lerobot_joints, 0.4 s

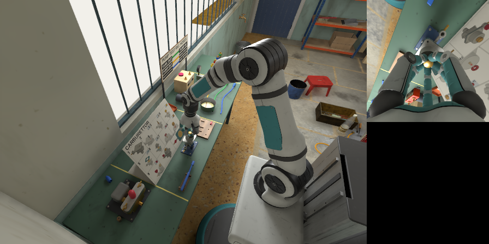R joints 28 27 115 0 38 -10, 480 -226 140, 0 0 -100, 95 -32 0, 15, tips 0 -15 147, 15 -6 146, 10 13 146, -10 13 147, -14 -4 145. Torso joints 774. Base. Camera 234 391 935, 29 -62 -73, -91 -41 -1
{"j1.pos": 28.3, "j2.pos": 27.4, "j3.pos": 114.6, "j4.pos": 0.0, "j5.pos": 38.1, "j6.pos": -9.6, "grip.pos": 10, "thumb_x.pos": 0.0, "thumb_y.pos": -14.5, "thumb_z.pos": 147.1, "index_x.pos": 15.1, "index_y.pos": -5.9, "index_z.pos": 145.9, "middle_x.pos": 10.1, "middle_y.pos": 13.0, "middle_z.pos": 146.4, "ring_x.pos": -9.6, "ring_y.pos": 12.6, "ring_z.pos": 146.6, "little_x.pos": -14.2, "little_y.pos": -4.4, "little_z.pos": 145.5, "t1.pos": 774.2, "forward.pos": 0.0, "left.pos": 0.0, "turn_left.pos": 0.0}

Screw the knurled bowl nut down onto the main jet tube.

{"j1.pos": 28.3, "j2.pos": 27.4, "j3.pos": 114.6, "j4.pos": 0.3, "j5.pos": 38.0, "j6.pos": 39.2, "grip.pos": 0, "thumb_x.pos": 0.0, "thumb_y.pos": 0.4, "thumb_z.pos": 139.1, "index_x.pos": -0.8, "index_y.pos": 1.1, "index_z.pos": 136.0, "middle_x.pos": -2.2, "middle_y.pos": -2.0, "middle_z.pos": 135.6, "ring_x.pos": 2.1, "ring_y.pos": -3.0, "ring_z.pos": 135.8, "little_x.pos": 1.3, "little_y.pos": -0.5, "little_z.pos": 136.4, "t1.pos": 774.2, "forward.pos": 0.1, "left.pos": 0.0, "turn_left.pos": 0.0}
